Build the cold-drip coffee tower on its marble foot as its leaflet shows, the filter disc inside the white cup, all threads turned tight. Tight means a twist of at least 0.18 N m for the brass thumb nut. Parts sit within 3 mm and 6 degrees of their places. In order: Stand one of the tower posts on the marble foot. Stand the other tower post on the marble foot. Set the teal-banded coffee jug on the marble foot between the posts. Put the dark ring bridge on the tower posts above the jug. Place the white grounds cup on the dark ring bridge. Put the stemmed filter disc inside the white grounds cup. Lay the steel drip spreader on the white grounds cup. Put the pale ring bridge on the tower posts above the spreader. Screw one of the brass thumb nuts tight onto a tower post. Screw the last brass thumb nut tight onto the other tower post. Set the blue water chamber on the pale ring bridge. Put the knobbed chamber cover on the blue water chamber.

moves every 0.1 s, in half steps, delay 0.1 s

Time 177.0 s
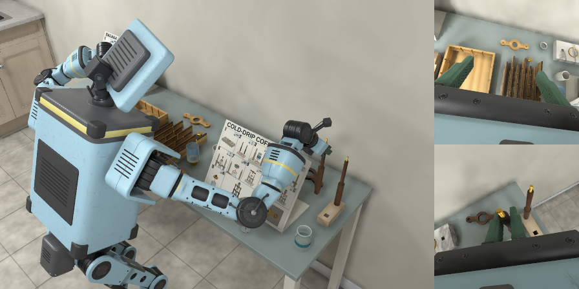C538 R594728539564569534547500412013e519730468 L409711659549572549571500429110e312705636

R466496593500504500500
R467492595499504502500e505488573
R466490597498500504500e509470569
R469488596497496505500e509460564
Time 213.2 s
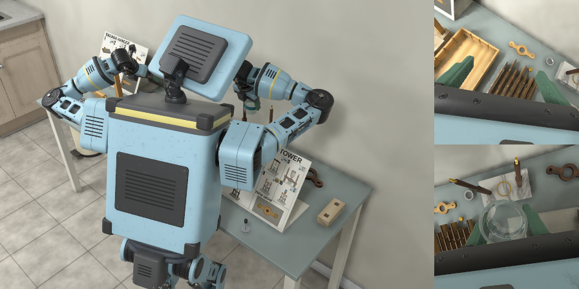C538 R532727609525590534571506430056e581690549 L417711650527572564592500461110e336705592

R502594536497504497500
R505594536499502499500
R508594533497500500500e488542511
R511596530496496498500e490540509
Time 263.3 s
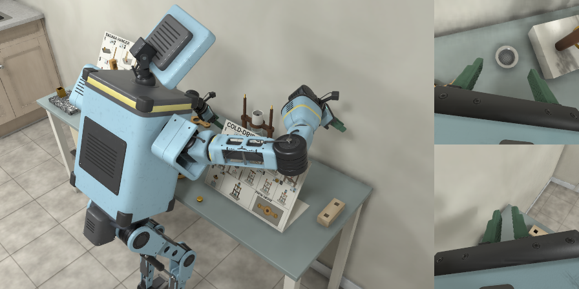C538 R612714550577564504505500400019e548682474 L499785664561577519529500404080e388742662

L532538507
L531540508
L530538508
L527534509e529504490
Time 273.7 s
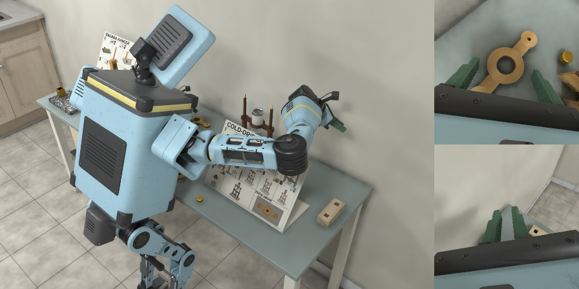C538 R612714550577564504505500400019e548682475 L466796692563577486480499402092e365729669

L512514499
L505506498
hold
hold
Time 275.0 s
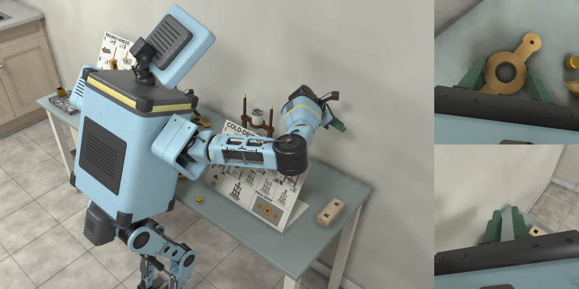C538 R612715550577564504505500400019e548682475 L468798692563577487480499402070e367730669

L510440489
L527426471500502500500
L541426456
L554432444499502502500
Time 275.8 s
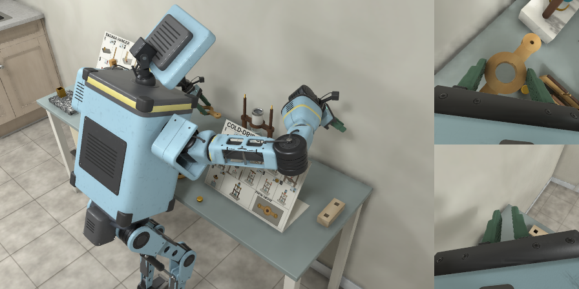C538 R612715550577564504505500400019e548682475 L486770673561578485477500403070e375720673

L553438432501504503500
L552436429500504500500
L549436430500506500500
L548436428
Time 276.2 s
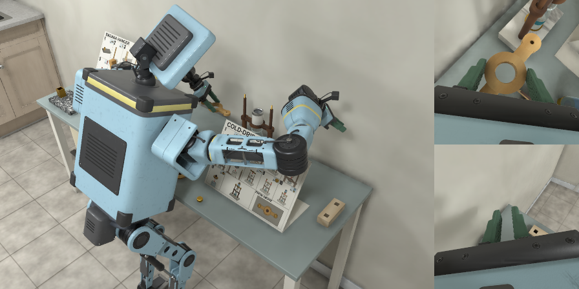C538 R612714550577564504505500400019e548682475 L497756658560578484474500403070e386716674

L548436428499504502500e563470499
L550436429
L552438429500502500500
L552442429
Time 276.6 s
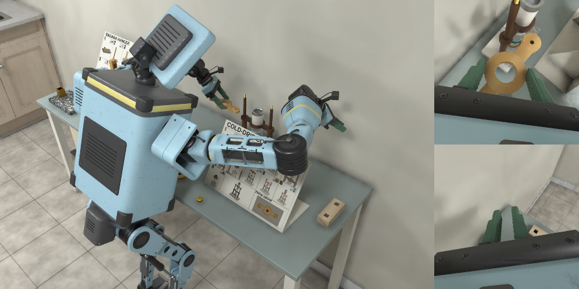C538 R612715550577564504505500400019e548682475 L507742642559579483472500404070e401710673

L554440430501498498500
L558440430500496496500
L556446434500496496500
L548456446499496497500
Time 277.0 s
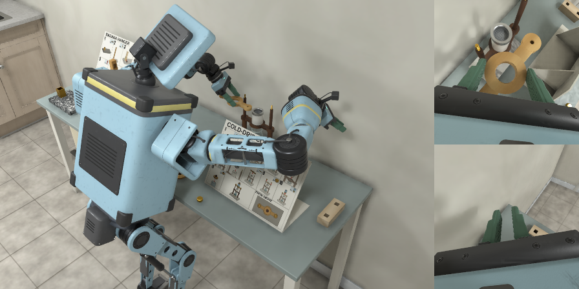C538 R612715550577564504505500400019e548682475 L519729627561578485474501403070e417704668

L536464457499496497500
L525476470
L515486483
L507494495
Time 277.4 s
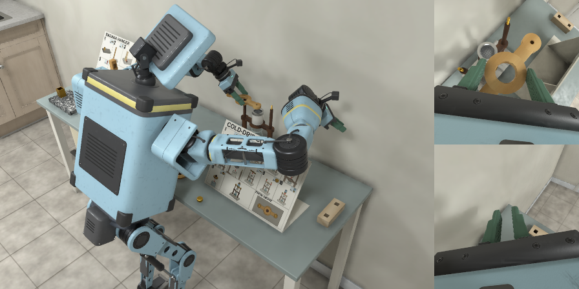C538 R612715550577564504505500400019e548682475 L526724620562577485476501403070e425700664

hold
L500500500
hold
L507500503
L521500512
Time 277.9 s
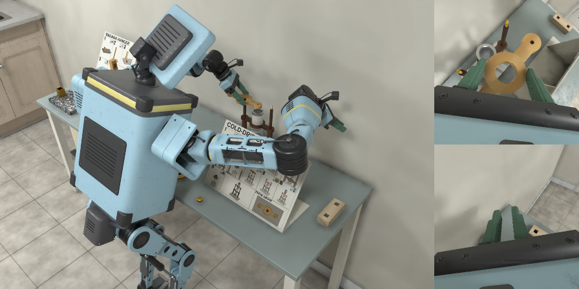C538 R612714550577564504505500400019e548682475 L526724620562577485476501403070e426700664

L536500522
L547500527500498500500
L551500529
L551498529
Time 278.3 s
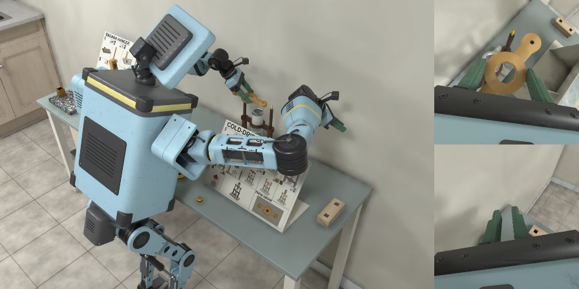C538 R612714550577564504505500400019e548682475 L534724624562577486477501403070e431700660

L540504524
L524514514498498499500
L512520508
L505516504
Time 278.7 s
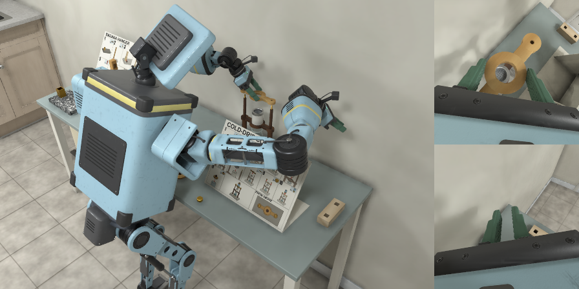C538 R612715550577564504505500400019e548682475 L542726628562577485477500403070e435701657

L500510500
hold
hold
L500500500
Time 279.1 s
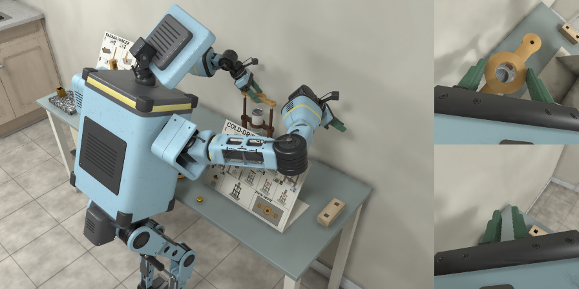C538 R612714550577564504505500400019e548682475 L542727629562577486477500403070e434701657

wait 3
L500502500
L500506500
L500510500
L500510500
L500508500
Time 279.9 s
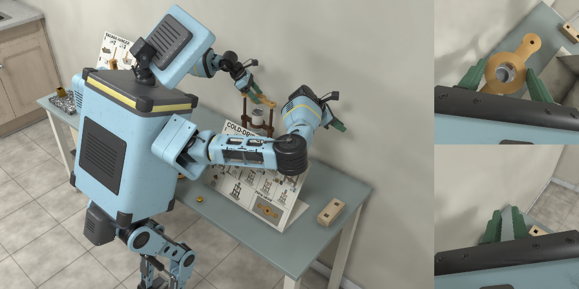C538 R612715550577564504505500400019e548682474 L542729629562577485477500403070e434702657

L500508500
L500508500
L499510502
L499510502
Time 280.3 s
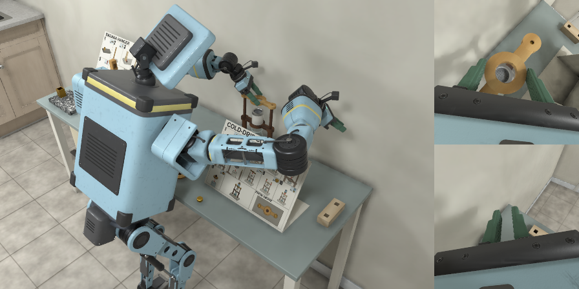C538 R612714550577564504505500400019e548682474 L542731629562577486477500403070e434704657

L500510500
L501508498
L500510500
L500508500
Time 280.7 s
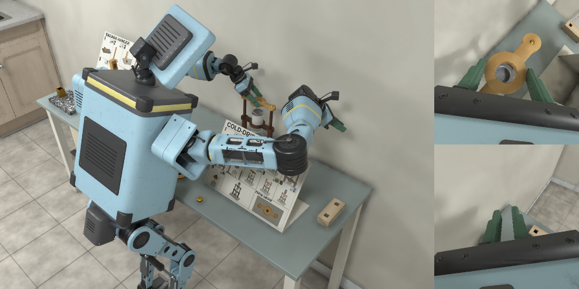C538 R612714550577564504505500400019e548682475 L542733629562577486477500403070e434705657

hold
hold
L500504500500500500514
hold
hold
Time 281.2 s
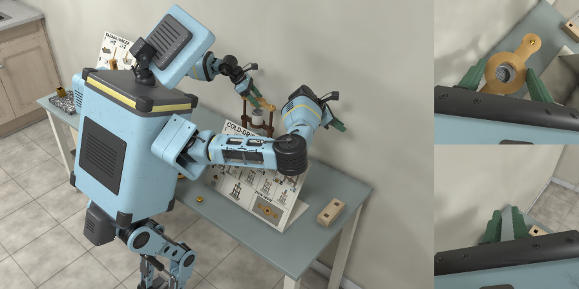C538 R612715550577564504505500400019e548682475 L542734628562577486477500403083e434705657

hold
L497496501
L485480504
L470462508e479474521
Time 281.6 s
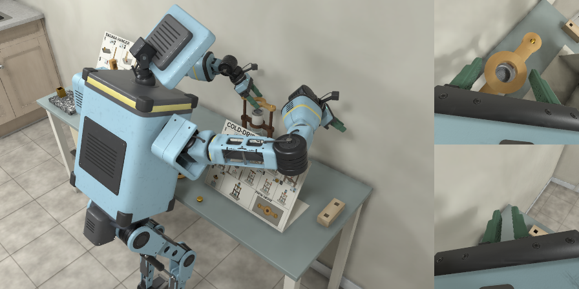C538 R612715550577564504505500400019e548682474 L541732629562577486477500403084e433704658

L455450516500498500500
L440456527501494503500
L434494541501490503500
L430532553500488504500
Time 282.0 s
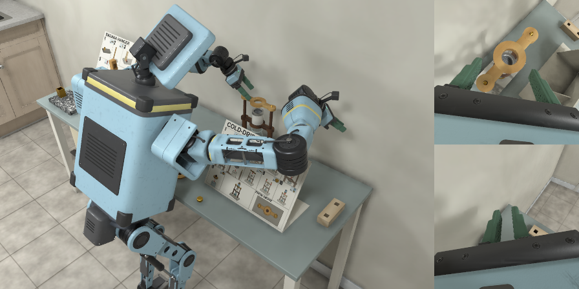C538 R612714550577564504505500400019e548682474 L529725635563577489482501402084e423700666

L430556557500486509500
L431560556501484512468
L429566550501484516500
L427568545500484522500
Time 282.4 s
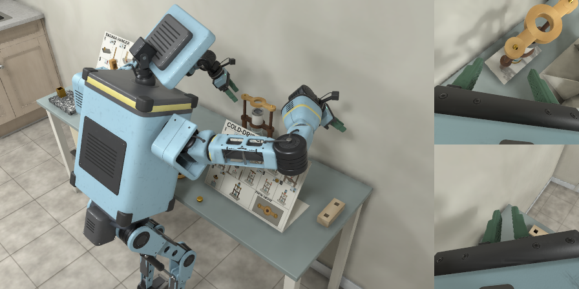C538 R612714550577564504505500400019e548682474 L513738647557582497493500400066e409705672

L426570538500484527500
L425570531501484529500
L426570524499482530500
L426568520498482532500
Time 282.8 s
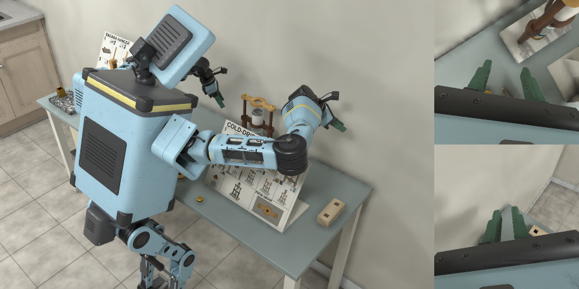C538 R612714550577564504505500400019e548682474 L497753654539592503506500400052e401708674

L426568515495482533500e483506503
L429564514496482531500
L429568514496482531500
L431574514494484531500
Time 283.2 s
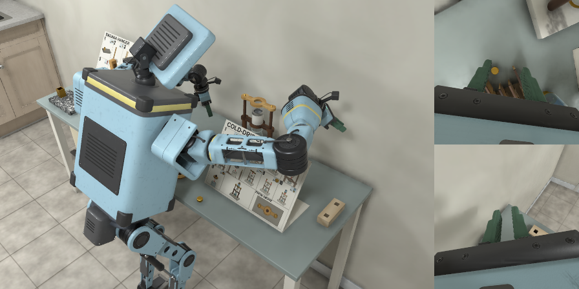C538 R612714550577564504505500400019e548682474 L481768658515599504520501402052e397711674

L444572511492486525500
L457562506496490518500
L474548503497494512500
L488534503
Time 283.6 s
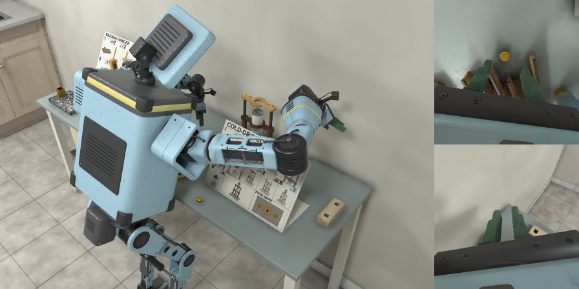C538 R612714550577564504505500400019e548682475 L472781660500600500528500404052e395716673

L497518501
hold
hold
hold
L498516499
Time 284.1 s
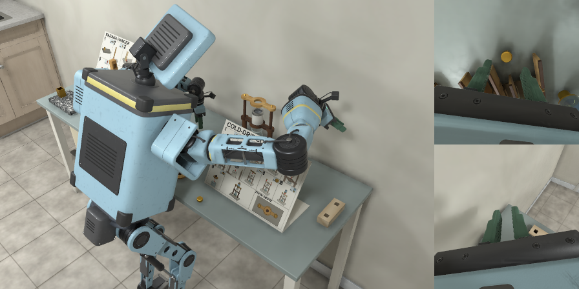C538 R612714550577564504505500400019e548682475 L471784660500600500528500404052e395717673

L498534499
L498546499
L500548500
L500548500
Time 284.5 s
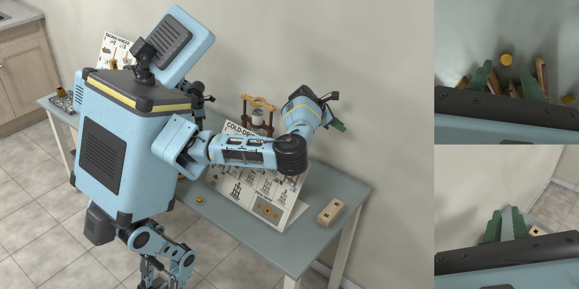C538 R612715550577564504505500400019e548682475 L471791660500600500528500404052e395721672

L499542502502498501500
L500530500
L500518500500500500500
L500508500
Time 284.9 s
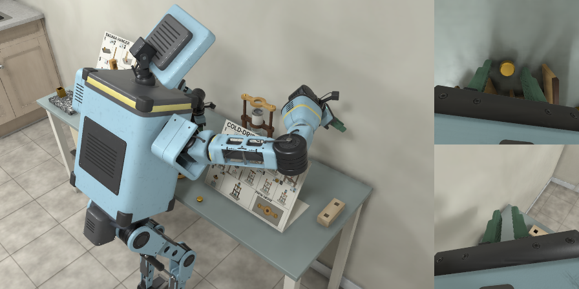C538 R612714550577564504505500400019e548682475 L471799660500600501528501404052e396724670

hold
hold
L500500500500500500460
L500500500500500500460
L500500500500500500460
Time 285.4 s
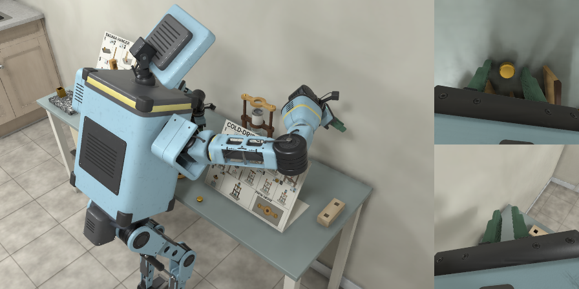C538 R612714550577564504505500400019e548682475 L471800660500600500528501404045e396725670

L500500500500500500462
hold
hold
L500496500
L500476500
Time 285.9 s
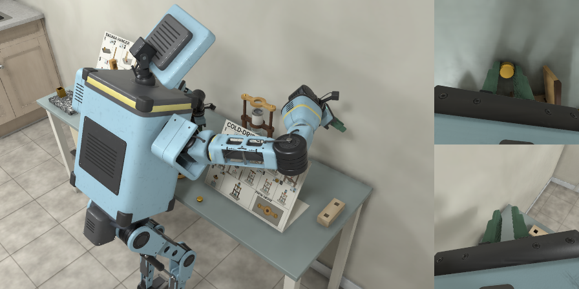C538 R612715550577564504505500400019e548682475 L471800660500600500528501404025e396724670

L501452503e497472512
L506428505502502496500e493460514
L512412508502502492500
L518402513503502488500
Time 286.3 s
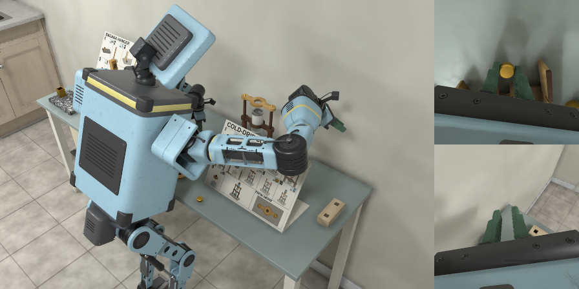C538 R612714550577564504505500400019e548682474 L472788660502600502527501404025e395717673

L522404515504504487500
L523402516504504487500
L523402516503504484500
L519400516502504486500
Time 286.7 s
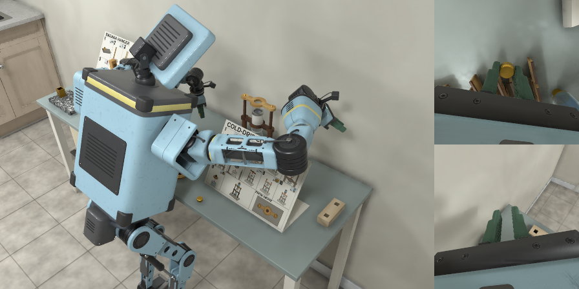C538 R612715550577564504505500400019e548682475 L477766664512599504525501403025e392709675

L515400516503502488500
L509398513503500490500e495452506
L502400510502498492500e496450505
L494402508
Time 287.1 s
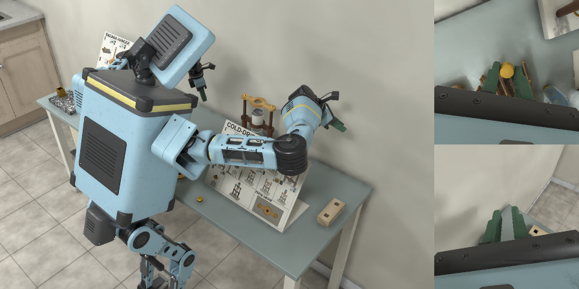C538 R612715550577564504505500400019e548682475 L479744667521598506524501403025e391699677

L488406507501498498500
L487424505500496500500
L488442503499496502500
L493470501
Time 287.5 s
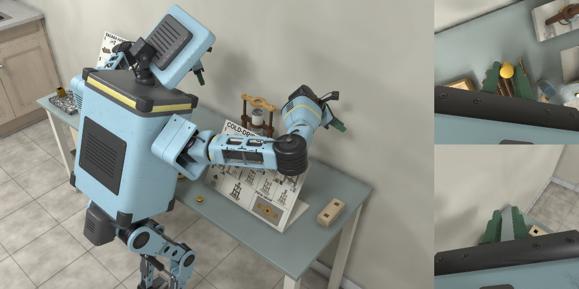C538 R612714550577564504505500400019e548682475 L477726668522597507527501404025e390691677

hold
hold
B500500499
B500500491
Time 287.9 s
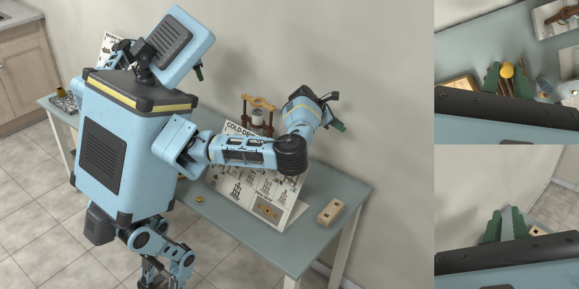C538 R612715550577564504505500400019e548682474 L476723668521597507527501404025e390691677

B499499476
B499499460
B498499447
B498498438
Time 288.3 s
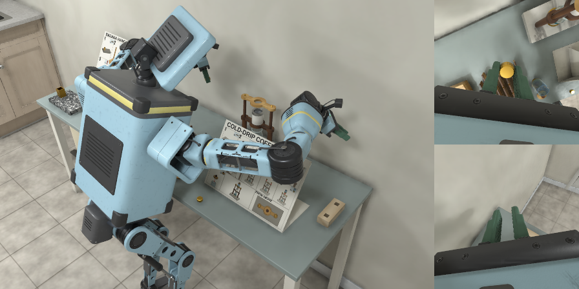C538 R612715528577564495493500400019e540682460 L490723660522597504516501401025e405691678

B498498433
B498498433
B498499437
B499499447
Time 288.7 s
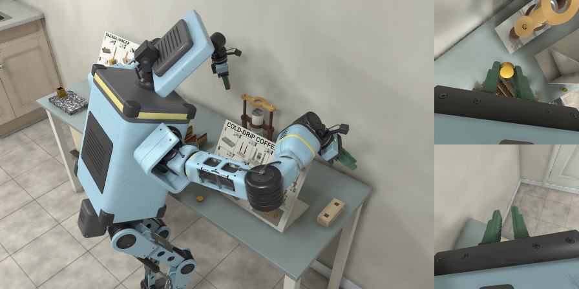C538 R605715488574564480474500403019e521682436 L512723642522597500496501400025e433691677

B499499460
B499499476
hold
hold
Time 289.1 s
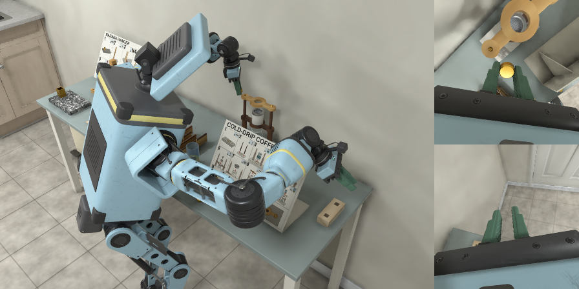C538 R600715472573564474466500406019e512682427 L520723633522597498488501401025e444691674

hold
L500500500
hold
hold
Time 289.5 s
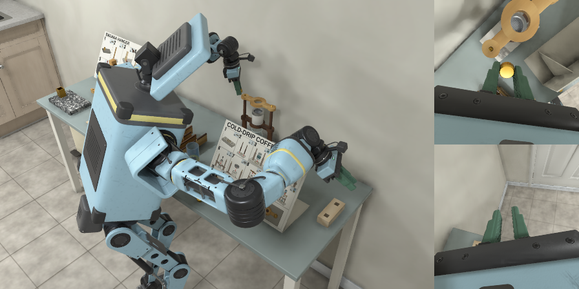C538 R600714473573564474466500406019e512682427 L520723634522597498488501401025e444691675

hold
hold
L512492505500502504500
L524486509501502510500
L526480509503500518500
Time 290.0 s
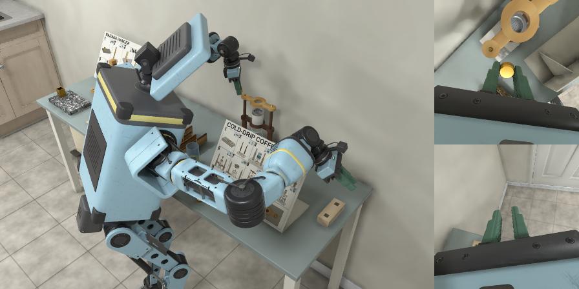C538 R600714473573564474466500406019e512682427 L521722635520598498487500401025e447689673

L520480507503496522500
L514480505503494520500e536468470
L508484502503492518500e523464475
L504486502501494512500e517466481
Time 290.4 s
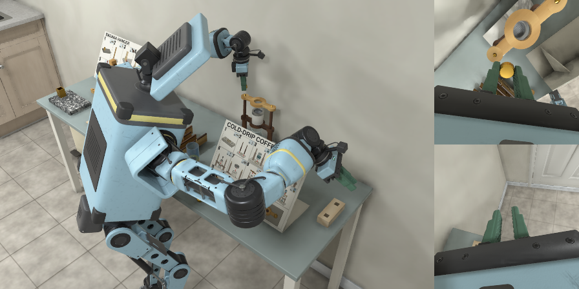C538 R600714473573564474466500406019e512682427 L525718636505600500490501400025e455683666

L502492502502496508500e509480488
Le504488494
hold
hold
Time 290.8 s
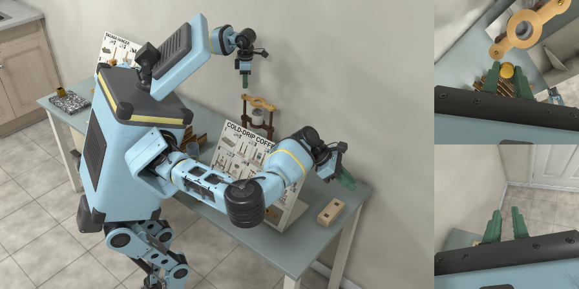C538 R600715473573564474466500406019e512682427 L526717636500600501493501400025e456680665

L500498500498500500500
hold
L500500502
L499506516500500496500
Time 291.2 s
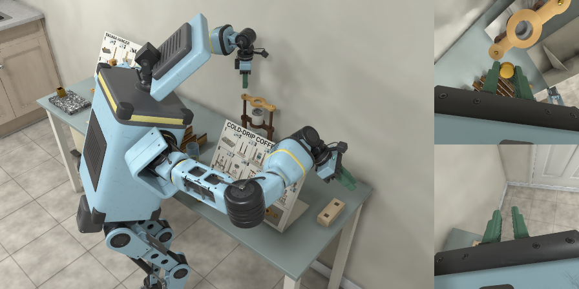C538 R600714473573564474466500406019e512682427 L526716636500600500493500400025e456680665

L498512532500498492500
L500526530500500498500
L503540520500500506500
L504544508
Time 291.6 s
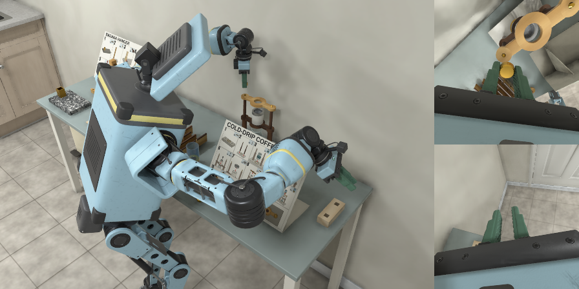C538 R600714473573564474466500406019e512682427 L526721642501600500493501400025e454683667

L502536502
L500526500
L500516500
L500508500
